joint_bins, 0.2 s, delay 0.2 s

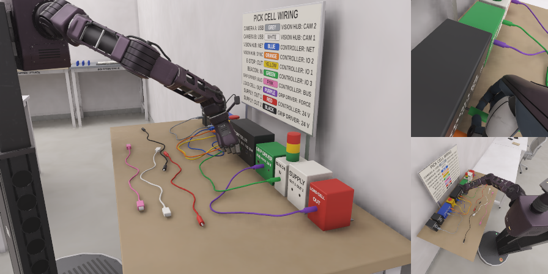R joints 39 65 -66 67 53 -54 145, 459 -523 33, 53 14 -84, -43 -81 -40, 2, tips 14 27 90, 16 45 92, 5 38 52, -9 36 47, -18 35 43. Torso joints 801. Base. Camera -307 -1255 417, 62 72 -30, 75 -66 -2

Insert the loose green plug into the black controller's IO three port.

128 128 128 128 128 128 128 18 127 121 130 127 136 131 128 128 128 128 128 128 128 128 128 128 128 128 128
